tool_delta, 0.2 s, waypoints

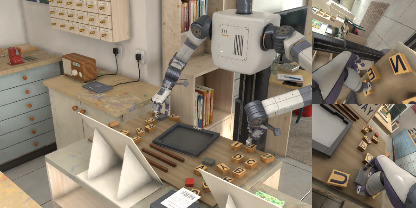R 15 790 1702, 0 100 0, -70 0 -71, 33, tips 15 14 124, 15 80 125, 6 43 74, -10 40 66, -21 39 60. L 397 760 1366, -27 93 27, -70 1 -72, 33, tips 15 -14 124, 15 -80 125, 6 -44 74, -10 -40 66, -21 -40 60. Base. Camera 825, -1 39 92, 100 2 0

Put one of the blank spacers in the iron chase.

R500500504500500500492t500505500i500495500m500500500r500500500l500499500 L500500500500500500501t500500500i500500500m500500500r500500500l500500500 B500500500
